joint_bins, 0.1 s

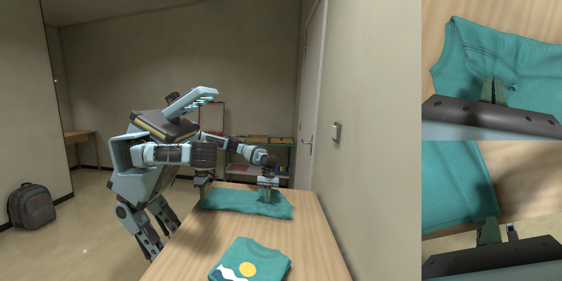R joints 126 13 -111 132 -97 71 -60, 281 -31 842, 0 0 -100, -1 -100 0, 0. L joints 101 23 -81 70 89 -73 -47, 607 83 812, 0 -35 -94, -100 0 0, 3. Torso joints 390. Base. Camera 630 -933 1346, -31 93 -20, 95 31 -2

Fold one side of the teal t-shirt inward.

128 128 128 128 128 128 128 1 127 129 129 129 129 129 128 0 128 128 128 128
